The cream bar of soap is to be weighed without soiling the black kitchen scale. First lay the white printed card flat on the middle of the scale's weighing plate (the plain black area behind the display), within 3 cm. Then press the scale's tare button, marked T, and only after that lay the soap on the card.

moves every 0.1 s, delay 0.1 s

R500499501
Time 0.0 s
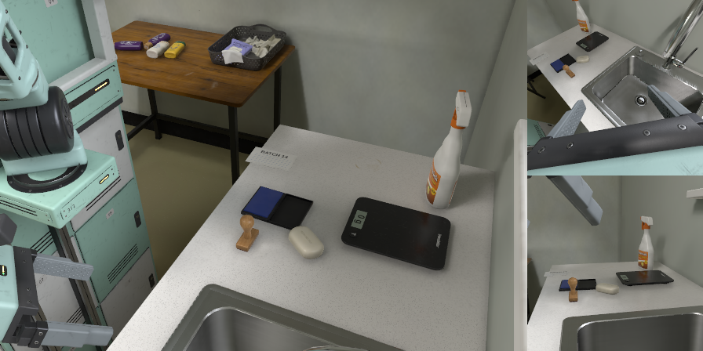C538 R447620343574560530546488412110e407523384

R510502501500501501500
R525508501501501504500
R539513503502502506500
R547515505502503507497
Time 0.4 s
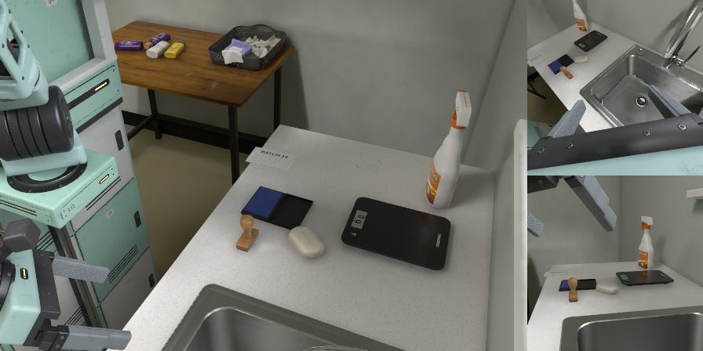C538 R454622343572563530546491412110e409523384

R550515508502504507500
R551515510502504507496
R550515514502504507500
R549515517501505507500
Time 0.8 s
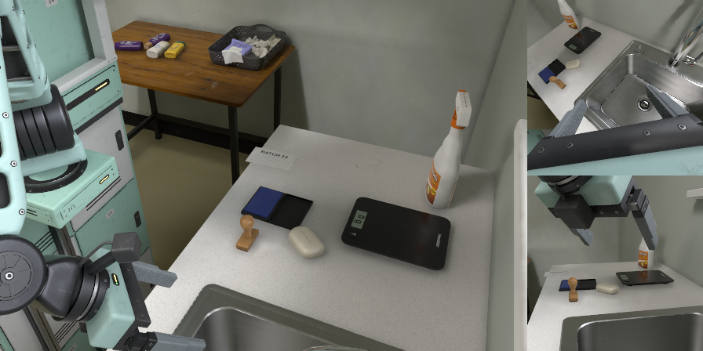C538 R475629346567569529542498409106e419525383

R548515520501505507500
R548515523501505507500
R546515526500505506500
R544514529500505505497
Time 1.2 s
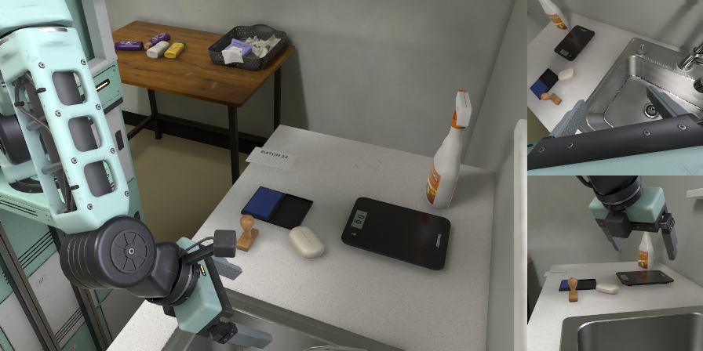C538 R496636354561575526535504406106e429528386

R542514531500506505500
R540514534500506505496
R538514537500505505500
R536513538499505505500
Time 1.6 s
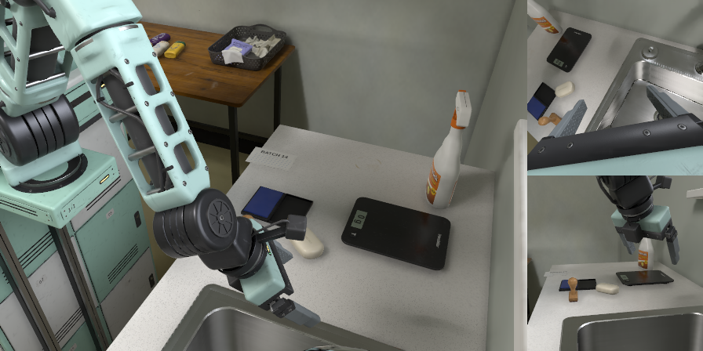C538 R514643367557579522527507404103e439530391

R533513540499506505500
R532513543499506504500
R529512545499506503500
R526512546499506503496
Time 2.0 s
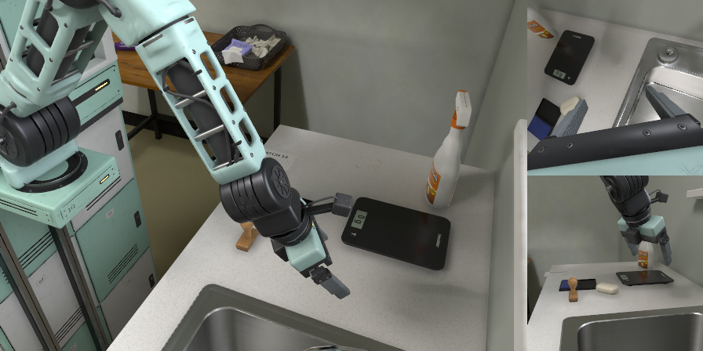C538 R528649384553583517519508402102e449533398

R523512549499506503500
R521512549498506503500
R517512550498506503500
R515511552498506502500
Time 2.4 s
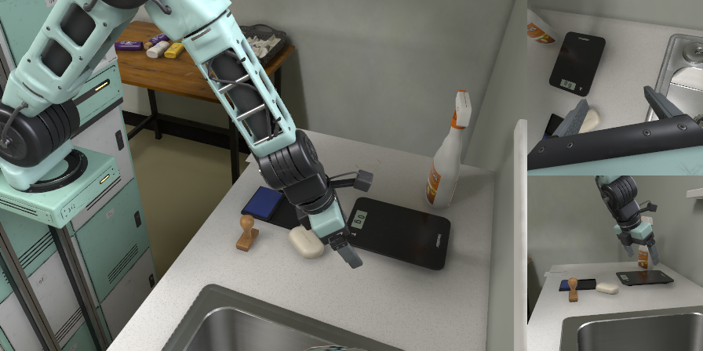C538 R537654401550586511511507401098e458536408

R512511552498506501500
R509510553498506501497e512507533
R505510553498507501500e511508528
R502510554498507500496e510509518
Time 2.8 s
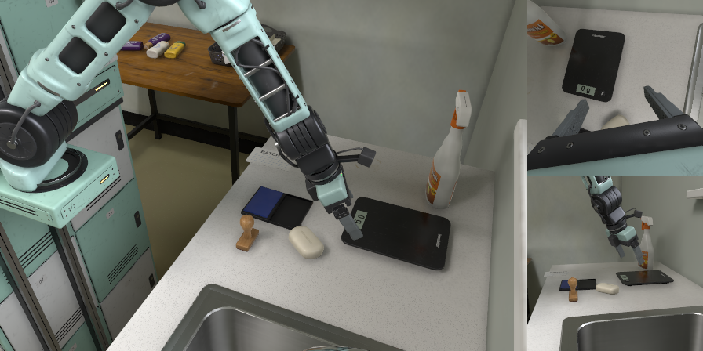C538 R543659426549587504500504400098e464539422

R499510553498506500500e509510515
R497508554498506499500e509510523
R493508553498506499500
R490508554498506499500
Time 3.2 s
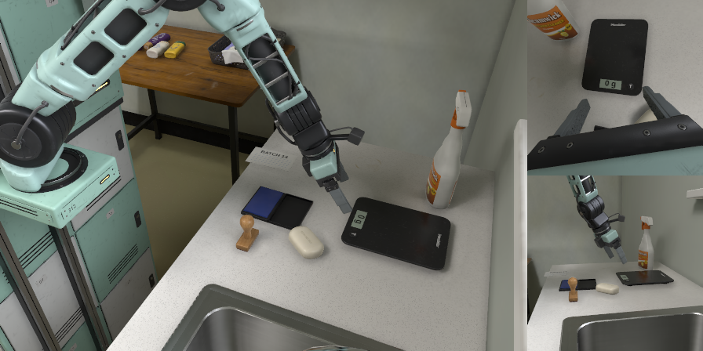C538 R543664448549587496490501400094e468543430

R487508552498506498500
R484507552498506498497
R480507552498506497500
R478507550498506497497
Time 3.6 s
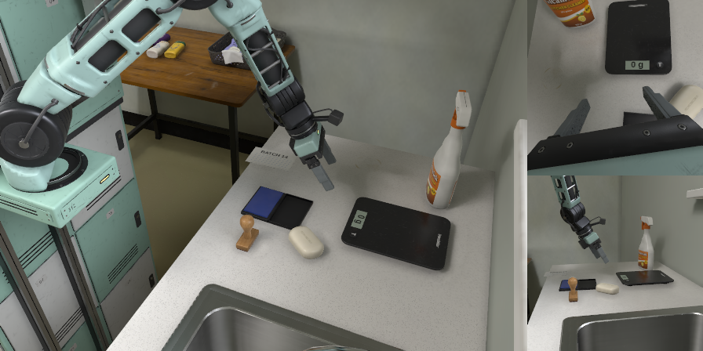C538 R538667468550586490483499402094e470547444

R475507548498505496497
R473506547498505496500
R470505545498505496500
R467504544499506495500
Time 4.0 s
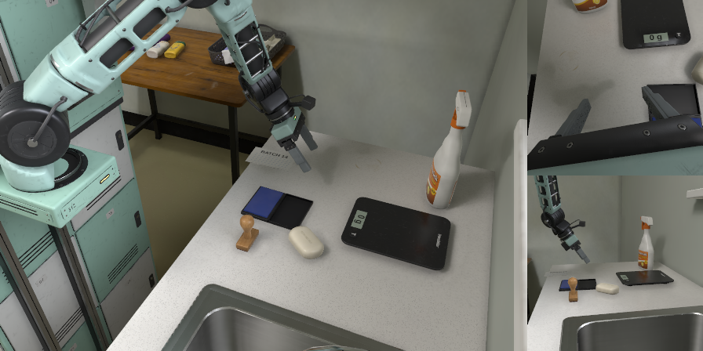C538 R527670490554582483474497404091e468551459

R464504542499505494500
R462504540499505494500
R462504536499505494500
R464503532500504494500
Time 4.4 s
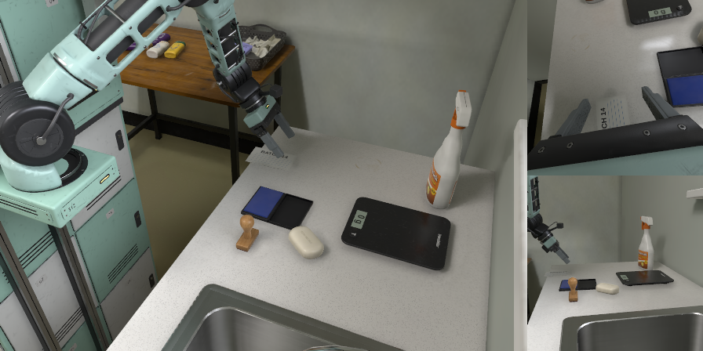C538 R512672508559578477466498406091e463555475

R472502523500503496500e484506524
R485501512
R496499503
R499499500
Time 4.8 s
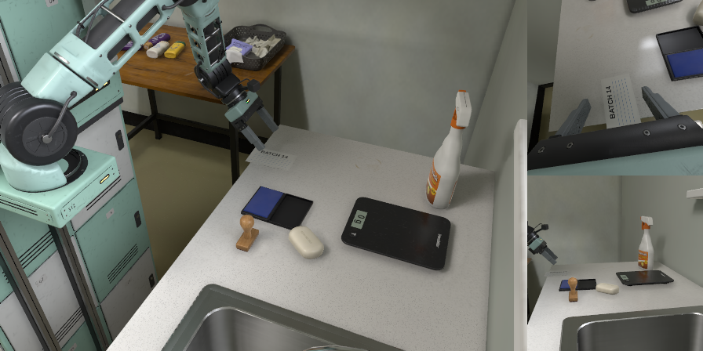C538 R503673516562574475462500407091e457558485

hold
R499500500500500499500
hold
R499500500500500500500
R501502499
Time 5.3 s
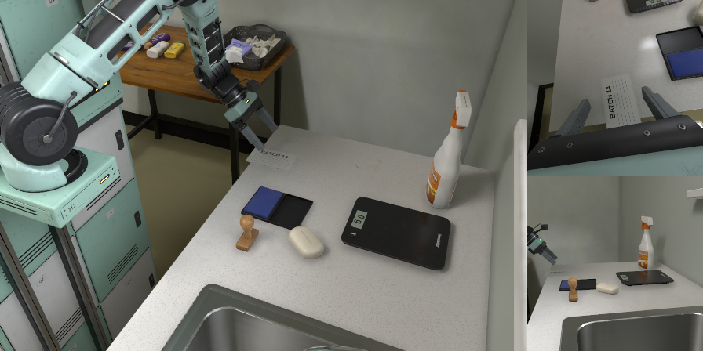C538 R503673516562574475462500407091e457558485

R506514497
R509526495
R508529495
R505524497
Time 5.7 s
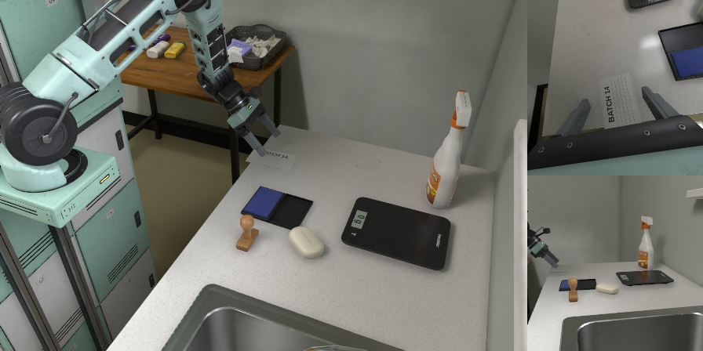C538 R505679515562574475462500407091e459563486

R502517499
R501511500
R500505500
hold
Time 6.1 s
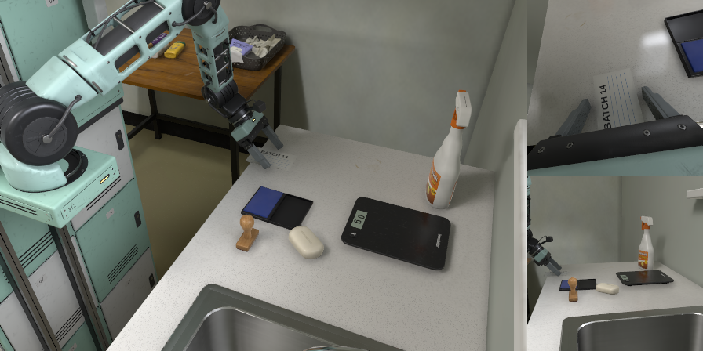C538 R507687514562574475462500407091e462569488

R499501499500500500483
hold
hold
hold
